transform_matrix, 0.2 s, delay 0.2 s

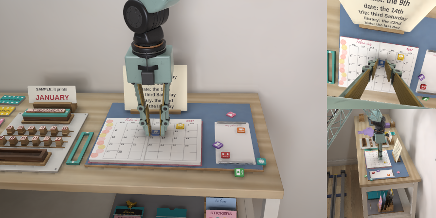R 808 506 44, 0 0 -100, -38 -92 0, 31. Base. Camera -29 703 622, 83 -22 -52, -29 -96 -5
matrix: 0.924 -0.383 0.002 0.808 -0.383 -0.924 -0.002 0.506 0.002 0.001 -1.000 0.044; gripper: 0.031
base: 0.000 0.000 0.000

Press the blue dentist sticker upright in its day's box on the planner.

matrix: 0.924 -0.383 0.003 0.807 -0.383 -0.924 -0.002 0.506 0.003 0.001 -1.000 0.050; gripper: 0.033
